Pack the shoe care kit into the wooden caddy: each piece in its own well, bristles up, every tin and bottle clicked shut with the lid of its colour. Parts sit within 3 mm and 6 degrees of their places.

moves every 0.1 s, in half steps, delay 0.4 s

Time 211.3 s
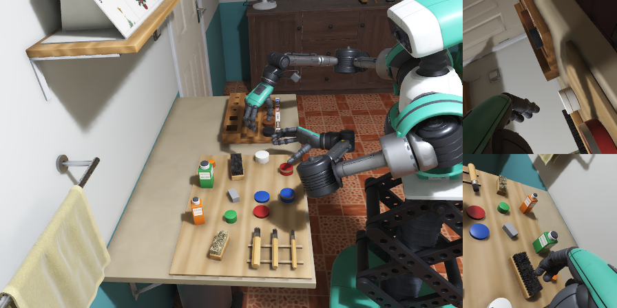C535 R509669535500600501422501438064t515507624i524586625m506586625r490540566l478539559e598641592 L528691526408525470533509406096t515512623i521394624m504394625r487393622l472396602e544658446

R502498499
hold
hold
hold
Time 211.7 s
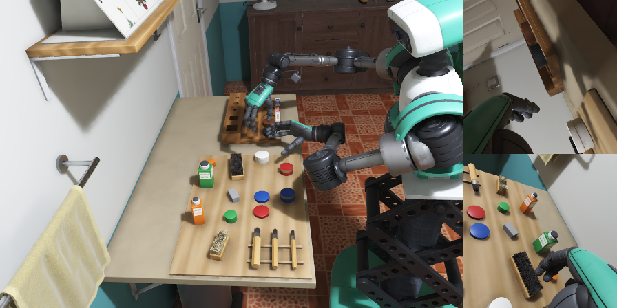C535 R509669535500600501422501438064t515507624i524586625m506586625r490540566l478539559e597641592 L523693540408525470533509406096t515512623i521394624m504394625r487393622l472396602e549661454

L500500500
R500508500 L496508499t500495501i500505501m500506500r500506500l500504502
R500522500 L487522498t500489501i500511501m500511500r500511500l500508504e510522491
R500534500 L480532496t500489501i500512501m500512500r500512500l500508504e518534484
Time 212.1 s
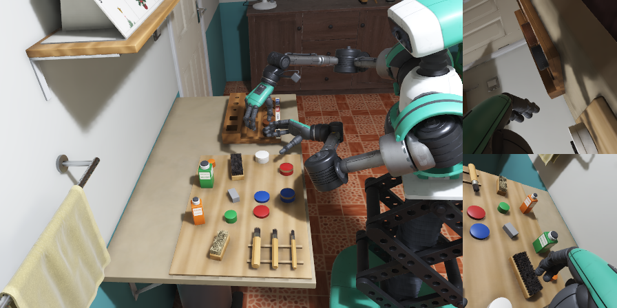C535 R509669535500600501422501438064t515507624i524586625m506586625r490540566l478539559e598641593 L523693540408525471532509406096t515512623i521394624m504394625r487393622l472396602e549661453

R500538500 L476538495498500499500t500493501i500505500m500499500r500506500e520536484
R500538500 L476536495t500487501i500506501m500503500r500506500l501505502e519532486
R499540498 L477532494t500498500i500501500m500503500r500502500e519530486
R499538498 L479522494t500498500i500503500m500505500r500503500l500503501e513520488
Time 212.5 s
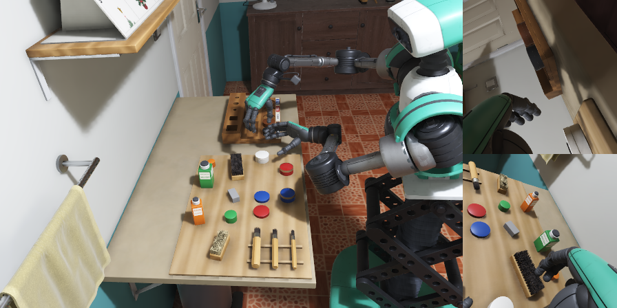C535 R509673535500600501422501438064t515507624i524586625m506586625r490540566l478539559e598643593 L521697540408525471532509406083t515503624i521405626m504404625r488403622l472402606e551665451

R500536500498500501500 L479516494t500502499m500505500
R502538499 L481514493t500485500i500506501
R500538500 L481512493t500501500i500501500m500502500r500501500
R499538498 L484508494t500492500i500505500m500503500
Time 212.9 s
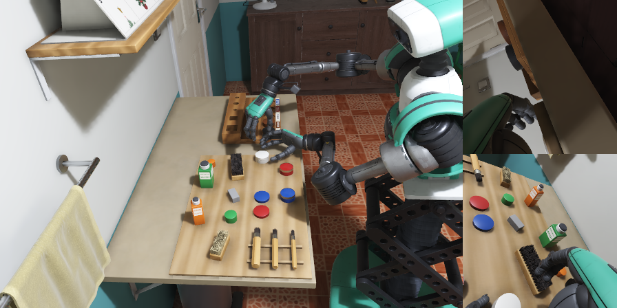C535 R509681535500600501422501438064t515507624i524586625m506586625r490540566l478539559e599645592 L516704539408525470533508406074t515496625i521408626m504407625r488408622l473407608e555671449

R499534498 Lt500508499i500498499m500501500l501502501
R500526500 Lm500499500
R500512500 Lm500499500l500501500
Ll500499500
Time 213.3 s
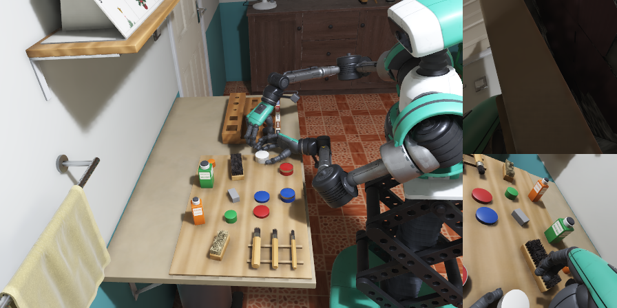C535 R509689535500600500422500438064t515507624i524586625m506586625r490540566l478539559e601648592 L512706537408525471532508406066t515492625i521412626m504410625r488409622l472408608e554671447

R502500499 Li500499500
Ll500499500
Lt502483500i500515500
Lt502481500i500517500
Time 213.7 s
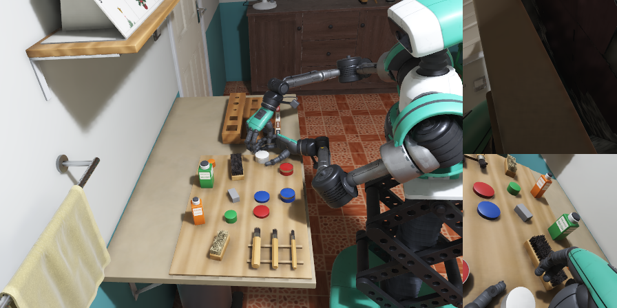C535 R509693535500600500422500438064t515507624i524586625m506586625r490540566l478539559e601650591 L512706537408525471532508406072t515497624i521410625m504410625r488409622l473408608e554671447

Lt502484500i500515500
Lt501492500
Lt502488500i500511499
Rt499500501 Lt502484499
Lt503480497
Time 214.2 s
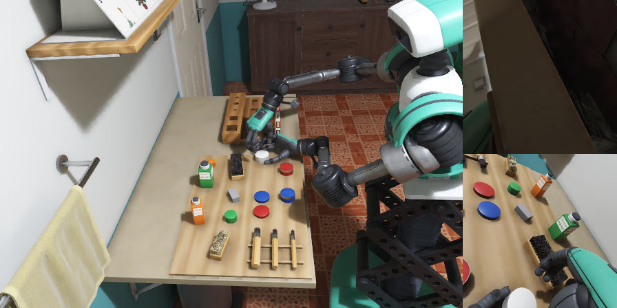C535 R509693535500600500422500438064t515507624i524586625m506586625r490540566l478539559e601650591 L512706537408525471532508406052t517483625i521422626m504410625r488409622l473408608e554671447

hold
Rt499501500 Lt502483497
Lt501485497
hold
Rt500500499
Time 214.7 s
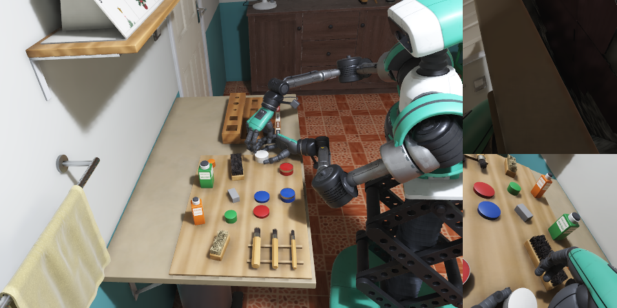C535 R509693535500600500422500438064t515507625i524586625m506586625r490540566l478539559e601650591 L512706537408525471532508406050t517481626i522421626m504410625r488409622l473408608e554671447

hold
R498510501
R499526502
R499538504t499499500
R500540506e504506499
R498536507t498498500
R500530506t498498500 L499500498502500499500
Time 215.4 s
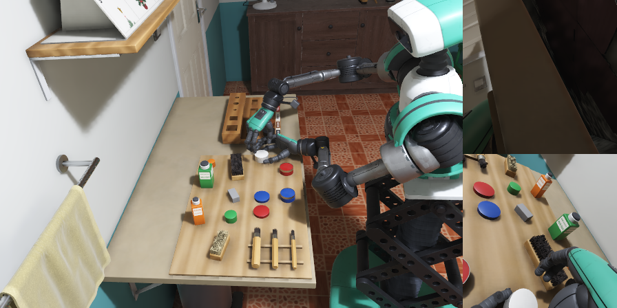C535 R509694535500600500422500438062t515509624i524586625m506586625r490540566l478539559e601650591 L512706537408525471532508406050t517480625i522421626m504410625r488409622l473408608e554671447

R501524504t498498500
Rt498498500
Rt498498500 L499498498
hold
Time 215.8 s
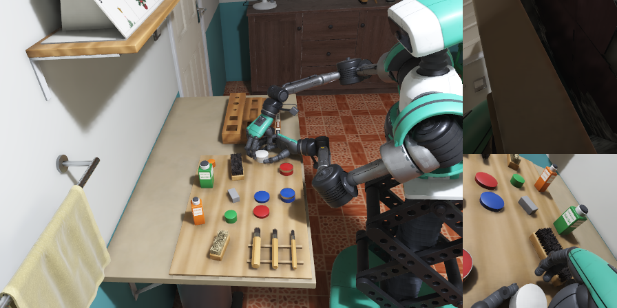C535 R509702536500600501422501438062t516509624i524586625m506586625r490540566l478539559e601652590 L512706538408525470532508406050t517480625i521421626m504410625r488409622l474407608e554671448

Rt497499500
Rt499504500i500495500m500495500
hold
Rt500504500i500495500m500495500
Rt500504500i500495500m500495500
Rt500504500i500495500m500495500
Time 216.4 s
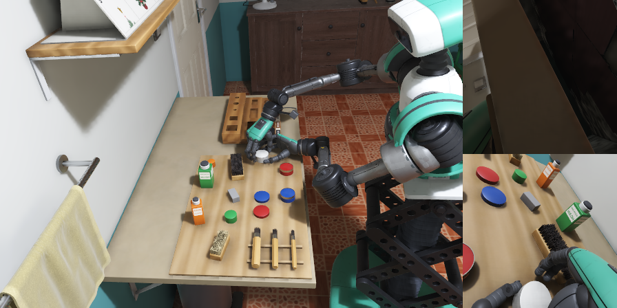C535 R509703536501600501421501438065t515506625i524586625m506586625r490540566l478539559e601652590 L512706538408525470532508406050t517480625i521420626m504410625r488409622l474407608e554671448

Rt499504500i500495500m500495500
Rt499499500i500495500m500495500
Ri500495500m500495500
Ri500495500m500495500
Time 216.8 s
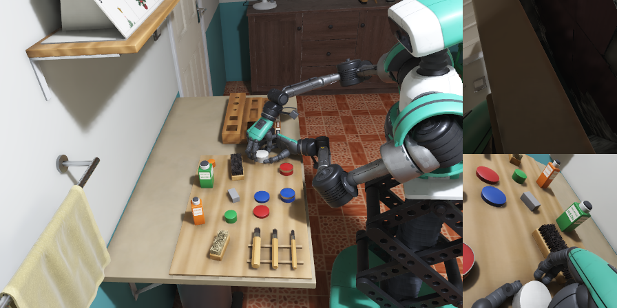C535 R509703536500600501421501438053t516511625i524579625m506579625r490540566l478539559e601652590 L512706538408525470533508406050t517480625i521420626m504410625r488409622l474407608e554671448

Rt499501500i499500500m500499500
Rt500511499i499496499m500496498r500501499l501500499
Rt500521497i499492498m500491497r500500497l501500497
Rt501528495i499487497m500487496
